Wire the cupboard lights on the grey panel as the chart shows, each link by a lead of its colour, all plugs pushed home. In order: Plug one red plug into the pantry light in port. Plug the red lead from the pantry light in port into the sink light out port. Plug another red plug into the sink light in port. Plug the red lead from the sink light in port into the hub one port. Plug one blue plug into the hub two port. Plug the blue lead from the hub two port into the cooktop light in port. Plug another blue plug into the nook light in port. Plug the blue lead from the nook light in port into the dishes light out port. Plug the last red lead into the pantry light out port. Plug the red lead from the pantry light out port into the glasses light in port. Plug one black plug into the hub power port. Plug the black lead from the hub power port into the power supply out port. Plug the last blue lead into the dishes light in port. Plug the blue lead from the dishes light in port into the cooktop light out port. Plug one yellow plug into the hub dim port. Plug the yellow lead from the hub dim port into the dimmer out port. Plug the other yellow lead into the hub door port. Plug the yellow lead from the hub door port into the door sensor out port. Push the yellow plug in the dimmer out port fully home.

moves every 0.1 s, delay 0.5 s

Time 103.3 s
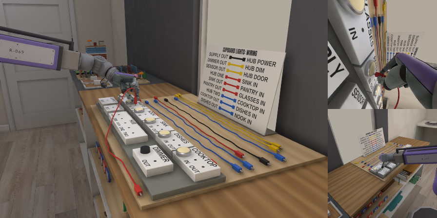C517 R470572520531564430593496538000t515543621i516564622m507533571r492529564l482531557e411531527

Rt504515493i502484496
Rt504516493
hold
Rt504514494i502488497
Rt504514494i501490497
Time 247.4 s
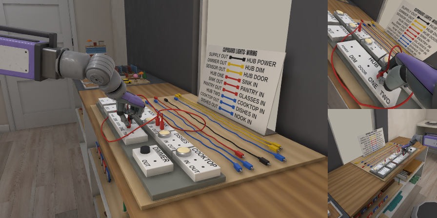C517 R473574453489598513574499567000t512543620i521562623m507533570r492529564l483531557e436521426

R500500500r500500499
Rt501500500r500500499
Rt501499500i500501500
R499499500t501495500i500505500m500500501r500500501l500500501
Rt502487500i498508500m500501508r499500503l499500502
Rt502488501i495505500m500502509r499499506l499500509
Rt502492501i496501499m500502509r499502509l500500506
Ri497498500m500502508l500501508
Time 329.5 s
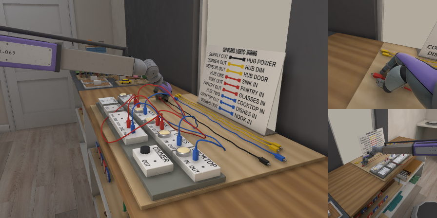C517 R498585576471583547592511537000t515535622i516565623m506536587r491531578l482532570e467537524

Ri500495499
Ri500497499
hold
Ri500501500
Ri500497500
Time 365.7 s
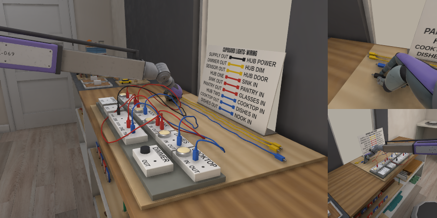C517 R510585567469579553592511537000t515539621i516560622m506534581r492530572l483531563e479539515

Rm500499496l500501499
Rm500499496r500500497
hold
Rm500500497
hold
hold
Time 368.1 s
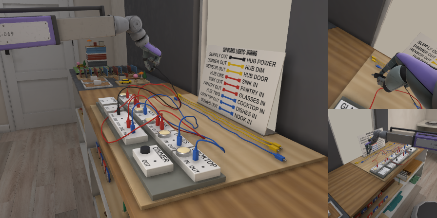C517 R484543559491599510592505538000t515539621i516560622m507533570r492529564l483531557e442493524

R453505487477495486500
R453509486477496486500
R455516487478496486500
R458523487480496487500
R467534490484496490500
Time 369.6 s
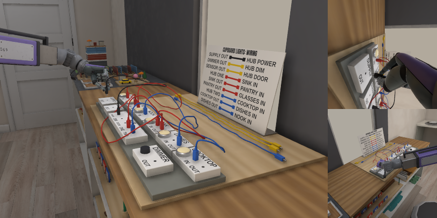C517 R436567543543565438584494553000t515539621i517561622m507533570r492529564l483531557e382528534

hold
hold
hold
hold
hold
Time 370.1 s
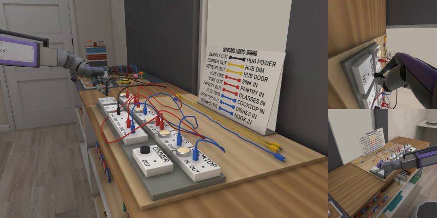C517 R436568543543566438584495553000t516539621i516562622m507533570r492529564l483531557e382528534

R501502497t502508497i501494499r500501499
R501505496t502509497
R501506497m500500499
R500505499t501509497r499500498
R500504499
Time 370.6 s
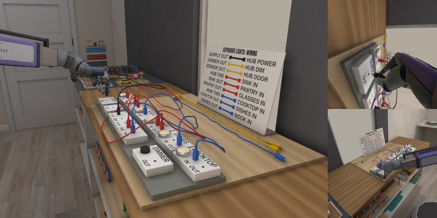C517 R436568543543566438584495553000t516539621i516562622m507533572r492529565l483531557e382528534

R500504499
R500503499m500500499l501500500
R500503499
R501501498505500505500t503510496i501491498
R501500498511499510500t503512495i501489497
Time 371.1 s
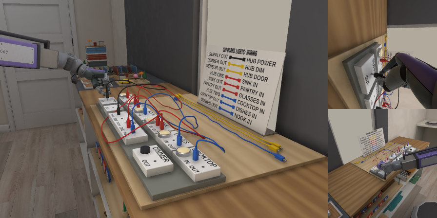C517 R436571542543566438584495553000t516539621i516562622m507533571r492529565l483531558e382531534

R502497498516499513500t503510496i501491498
R502497497518499514500t503509496i501491498
R502498497518499514500t503510496i502489498
R502499496516499513500t501508497
R501499497510500508500t501509497i502488497
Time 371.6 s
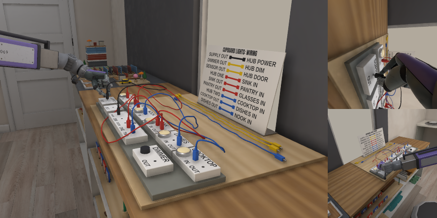C517 R436572543539572443585496553000t515540621i516562622m507533570r492529565l483531557e384529531

Rt502512495i502486496
Rt502514494i502484495
Rt503516493i503482494
Rt503518492i503480494
R500500499t503519491i503479493
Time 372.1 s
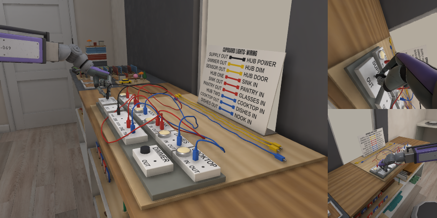C517 R436572542523591465584500554000t514540621i516562622m507533570r492529565l483531557e391521520

R499501499t504520491i504478493
R499503499
R499505499t504520491i504477492
R499506498
R499506497
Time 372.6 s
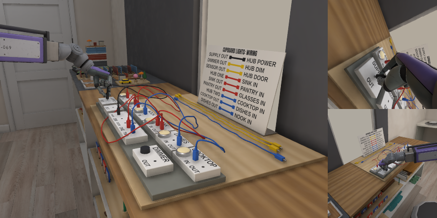C517 R436572542522591466584500554000t514540621i516561622m507533570r492529565l483531557e391521520

R499507497
R499508497
R500508497
R501508497
R501506497
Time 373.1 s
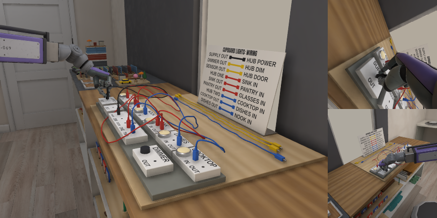C517 R436573543523591466584499554000t512541621i520561622m507533570r492529565l483531557e390522520

hold
hold
hold
R501504497t506517492i499479492m500500501r500500499l500500501
R501502497t505507497i498487496m500500506r500500503l501499504
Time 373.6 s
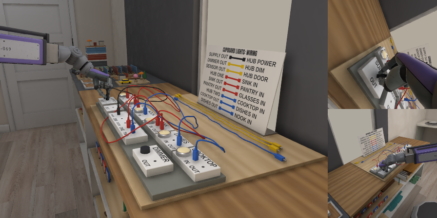C517 R435574543523591466584499554000t511541620i520561622m507533570r492529565l483531557e390523520

R501501497t505494501i498499500m500501511r500501507l500501507
R501499496t506490502i499505501m499503514l500502512
Rt506490501i499505501r499500508
Ri499504500m500503506r499501508
Rt500497500r499502506l500501504
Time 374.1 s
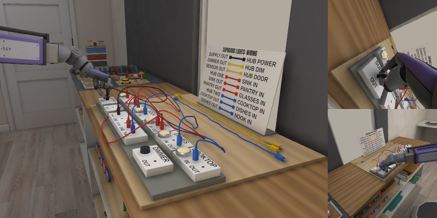C517 R435574543523591466584499554000t509540620i516561622m507533572r492529565l483531558e390523520

Rt499500500r499503505
hold
hold
hold
R501500499i500499500
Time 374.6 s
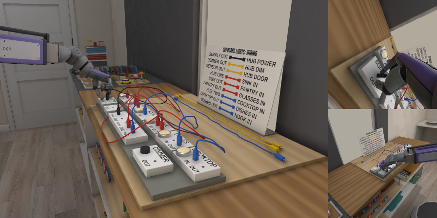C517 R436574542522591466584500554007t516529622i515567623m506536586r491531578l482532570e390523520

Rr501500499
hold
Ri500499500r501499499
Rr500499499
Rr500499499
R499496500i500499500r500499499
R498490502r500500499
R496478505r500500499
R495464506
R496455505
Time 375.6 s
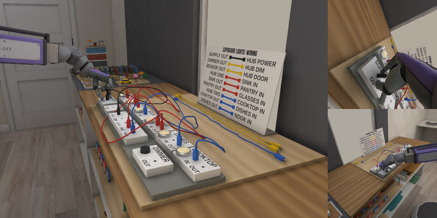C517 R436574542522591465584500554007t515529622i515566623m507537586r492532579l482533571e390523520

R498456502
R499465500
R500478499
R500489499
hold
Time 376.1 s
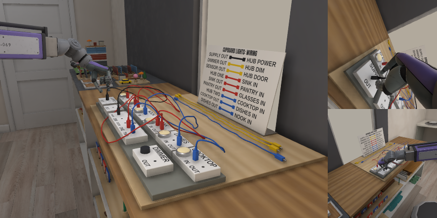C517 R434562545522591466584499554006t515529622i515565623m507537586r492531579l482533571e389512522

hold
hold
B504502500
B515506500
B530512500
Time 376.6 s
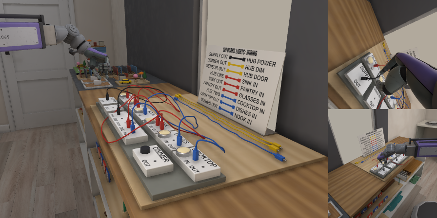C517 R434551545522591466584500554006t515529622i515565623m507537586r492531579l482533571e389504522

B542516500
B548519500
B547519500
B539515500
B525510500
hold
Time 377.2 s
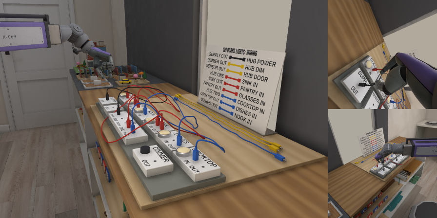C517 R440551554522591466584499554006t515529622i515565623m507537586r492531579l482533571e395504531

R498497497
hold
hold
hold
hold
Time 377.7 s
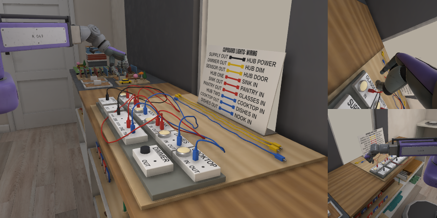C517 R451552569522591465584500554006t515530622i515565623m507537586r492531579l482533571e405504545

hold
R504496499502500501500
R511493499504501503500
R525491498508503506500
R538492497513504509500
R547495497517505511500
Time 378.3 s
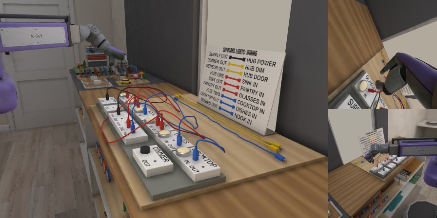C517 R451551568522591465584500554006t515529622i515565623m507537586r492531579l482533571e406504546

R551496497519505512500
R553497497520506513500
R553498497520506513500
R553500497520505512500
R553502496520505512500
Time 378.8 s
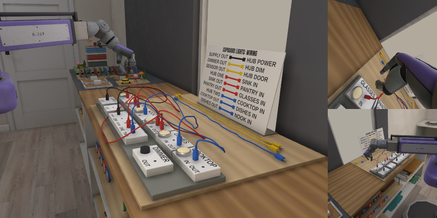C517 R464549568510598480587501549006t515530622i515565623m507537586r492531579l482533571e421500541

R551509496520505511500
R550517497519505511500
R546528497518504510500
R542535497517504509500
R538543497515504508500
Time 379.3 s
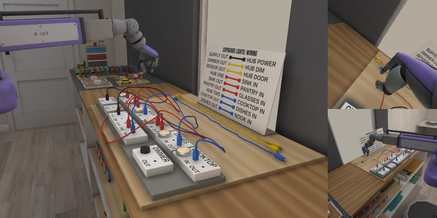C517 R490549569487598514590506542006t515530622i515565623m507537586r492531579l482533571e453500531

R533546498513503507500
R523545498510502505500
R515539498507502503500
R506527499
R501514499
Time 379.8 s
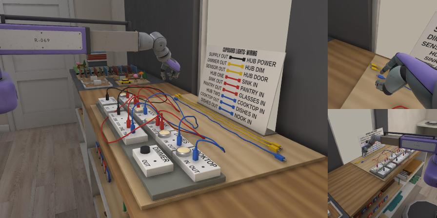C517 R512563569473586543592510538006t515530622i515565623m507537586r492531579l482533571e479516521

R499505499
hold
hold
hold
hold
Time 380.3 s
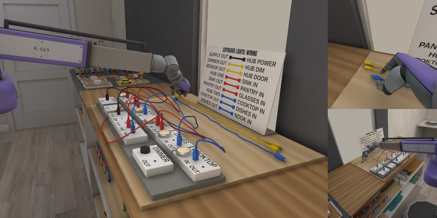C517 R519579569470580552592511537006t515530622i515565623m507537586r492531579l482533571e487533518

hold
R499498499
hold
hold
R499499499
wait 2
R500501503
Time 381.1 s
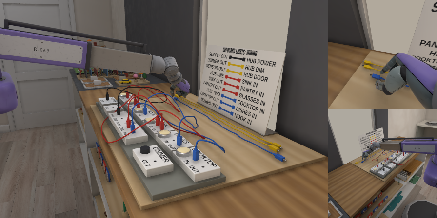C517 R519579569470580552592511537006t515530622i515565623m507537586r492531579l482533571e487534518

R501503506501499500500
R501505508
R501505507
R500505505
R500506502
R499507499
R499506499t500502500i500498500
R499504499t500505500i501495499
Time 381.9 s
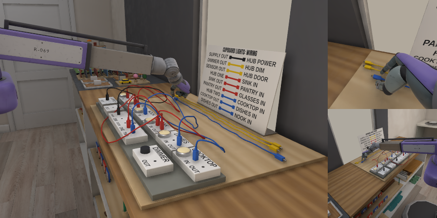C517 R519581571469579553592510538006t515530622i515565623m507537586r492531579l482533571e488536521

R500502499
Rt500505500i500497500
R499500499500500501500t500504500i499501500
Rt500504500
Rt500504500i500498500
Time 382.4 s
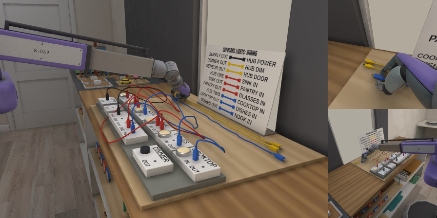C517 R519585572469579553592510538005t515531622i515564623m507537586r492531579l482533571e488539521

Rt500504500i501496499
Rt500499500i501495499
R499501499t501505498i501494499m500499499r500500498l500500499
Rt501512495i501489498m500498496r500499496l501499496
Rt502518492i502484495
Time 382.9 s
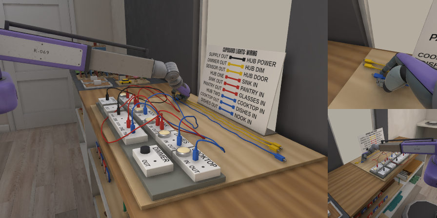C517 R520585572469579553592511538000t515537622i516563622m507537586r492531579l482533571e488539521

Rt502516493m500498496r500499496l502499496
Rt502516493i503483495m500498496r500499496l502500496
Rm500498496r500499496l502500496
Ri502483495m500498496r500499496l501499496
Rm500499496r500499496l500499496
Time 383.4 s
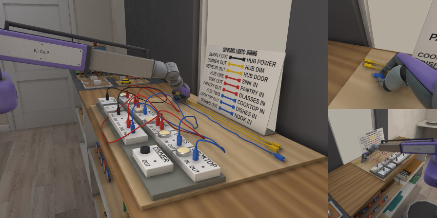C517 R520585572469579553592511538000t515539622i516561622m507536585r492531576l482532568e488539521

R499494499m500499496r500499496l500499496
R500487498m500499496r500499496
R499474493498499499500t502515494i503484495m500499496r500499496l500500498
R499462484496497497500t501510496i501489497m500499496r500500496l500501498
R497457469492494495500t501507498i501493498m501499496l500501499
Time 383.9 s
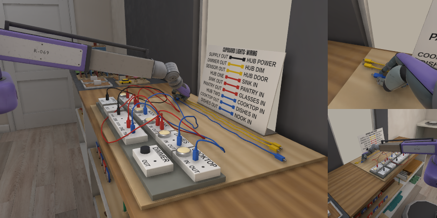C517 R520585572469579553592511538000t515539621i517561622m506534580r492529571l484531562e488539521

R496460456488491493500t501508497i501491498m501500496l501501501
R496465447486489491500t502510496i502489497r500501498l501500501
R495468443485488490500t502512496i502487497m500500497
R495471442485488489500t502514495i502486496
R495472441485487488500t502515494i502484496
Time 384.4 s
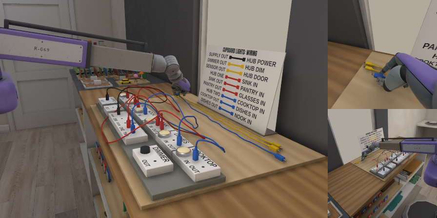C517 R519574568470582549591510540000t515539621i516561622m506533575r492528566l483531557e487526517

R495474440485487488500t502516493i503483495
R494476441486487487500r499500498
R493478440486487486500t502517493
R494480439487486485500i502484495
R494482439487486485500
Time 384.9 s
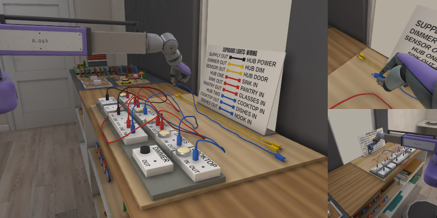C517 R517558540478595522584506554000t515539622i516561622m507532570r492529565l483531557e482508500

R494483438488486485500
R493486440489487485500
R494488440490487484500
R494490439491487483500
R494493439491487483500
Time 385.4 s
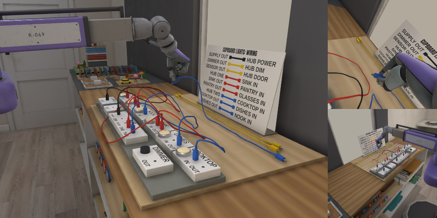C517 R515547510500600497571502571000t515539622i516561622m507532570r492529565l483531557e472497481

R494496440492487483500
R494499442493488483500
R494500442494488483500t503513495i502487497r500500498
R494501444495488484500i502488497
R495502445495488484500
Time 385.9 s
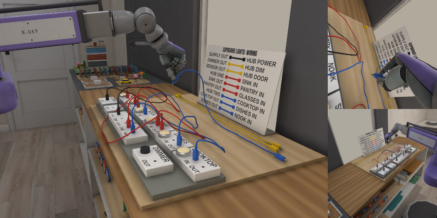C517 R513541479530594483552498585000t515539622i516561622m507532570r492529565l483531557e460496458

R495503445496488483500t502509497i501493498
R494509445496488483500t501508497m500500501l500500501
R494516449497489485500t502510496i501491498
R496532464498492490500t502512495i501490497
R497549483499496495500t501509496i500493498m500500499
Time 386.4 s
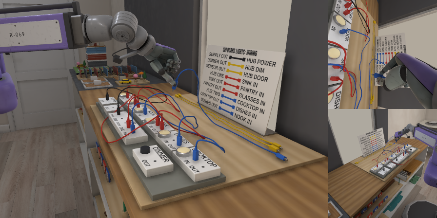C517 R511540450560579484532495595000t515539622i516560622m507532570r492529564l483531557e449502433

R499555497i501492498m499500500
R499548500t501510496i501489497
R499534500t502512496i502488497
R499518501t502513495i502486496m501500499
R499507501t502514495
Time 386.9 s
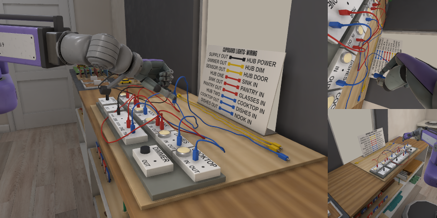C517 R509549427579561494513493599000t516539622i516561622m507532571r492529564l483531557e445518413

Rt501508497i501491498l501500500
Rt501507498i501493499m500500501l501500501
Rr500500499l501500502
Rm499500502
R500500500r500501500
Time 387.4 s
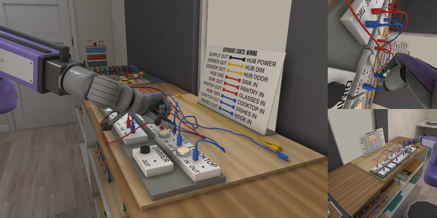C517 R509567427579561494513494599000t515539622i516561622m507532570r492529564l483531557e445530412

hold
R500500501
R500500501
hold
R500500500
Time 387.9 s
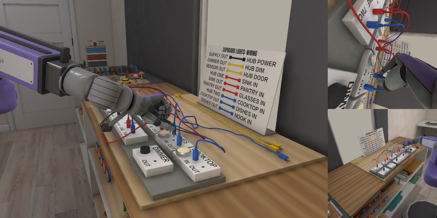C517 R508568427579561493513494599000t515538622i516561622m507532571r492529565l483531557e445530412

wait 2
R499502500t502509496
R498503500t502510496i501492498r499500498
R498505500m500500499
R499505501l501500500
R500505500
R500504500
R500503500
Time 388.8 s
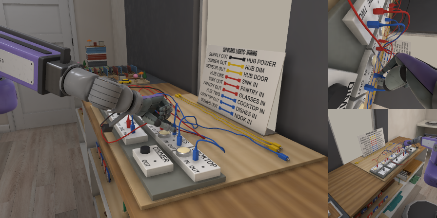C517 R508569427579561493513494599000t515538622i516561622m506532572r492530565l483531558e445531413

R500502500500500501500
R501501500500500508500t502511496i502489497r500500498
R502499501500500516500t502512495i502487496m500500499
R504498502500499523500t503514494i502485496
R505498501500499527500t504516493i503483495
